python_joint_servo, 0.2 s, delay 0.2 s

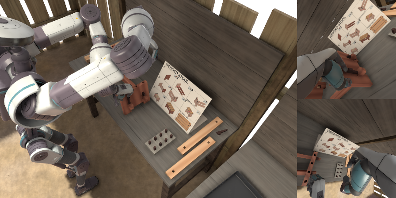R joints 145 33 -125 104 104 -96 79, 603 -192 451, -55 -20 -81, 76 -53 -38, 19, tips 24 31 133, 25 85 135, 9 54 93. L joints 110 2 -114 119 55 -98 115, 482 -140 177, 4 28 -96, -100 1 -4, 16, tips 21 -33 153, 23 -83 155, 9 -54 93. Torso joints 532. Base. Camera 53 -945 1323, 37 48 -79, 79 -61 0
right.servo_j([2.526, 0.569, -2.189, 1.818, 1.815, -1.683, 1.371])
right.gripper.move(0.019)
right.move_thumb(0.024, 0.031, 0.133)
right.move_index(0.025, 0.085, 0.135)
right.move_middle(0.009, 0.054, 0.093)
left.servo_j([1.919, 0.035, -1.992, 2.071, 0.955, -1.714, 2.007])
left.gripper.move(0.016)
left.move_thumb(0.021, -0.033, 0.153)
left.move_index(0.023, -0.083, 0.155)
left.move_middle(0.009, -0.054, 0.093)
torso.move(0.532)
base.move(0.000, 0.000, 0.000)

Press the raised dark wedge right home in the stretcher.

right.servo_j([2.529, 0.568, -2.188, 1.814, 1.815, -1.686, 1.368])
right.move_thumb(0.024, 0.030, 0.134)
right.move_index(0.026, 0.085, 0.135)
left.servo_j([1.903, 0.040, -2.001, 2.055, 0.962, -1.694, 1.991])
left.gripper.move(0.015)
left.move_index(0.023, -0.084, 0.155)
torso.move(0.531)
